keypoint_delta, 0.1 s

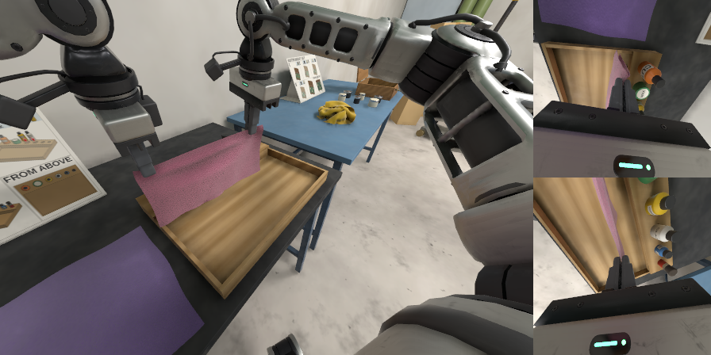R -39 183 421, -13 98 13, -69 -18 70, 2. L -212 183 253, -13 98 13, -69 -18 70, 2. Base. Head -24 39. Camera 398, 0 63 78, 100 0 0

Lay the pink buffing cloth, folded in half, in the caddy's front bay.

R496501549491499511496499503 L508502540494499500490499508 B500500500 E501500
